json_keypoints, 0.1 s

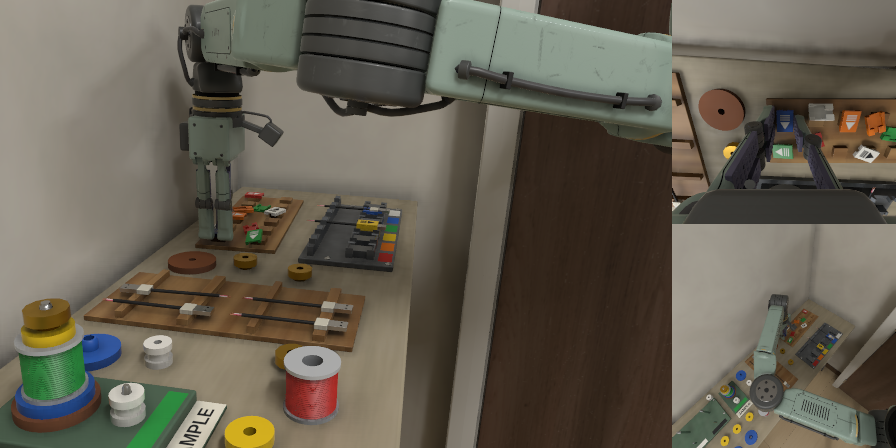R 783 -54 32, 0 0 -100, 20 -98 0, 24. Base. Camera 420 617 276, 27 -91 -30, -96 -29 4
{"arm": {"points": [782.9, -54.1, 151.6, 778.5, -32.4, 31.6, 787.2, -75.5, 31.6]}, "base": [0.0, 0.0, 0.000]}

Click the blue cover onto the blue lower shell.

{"arm": {"points": [782.9, -54.1, 152.0, 779.7, -37.7, 32.0, 786.3, -70.3, 31.9]}, "base": [0.1, 0.0, 0.000]}
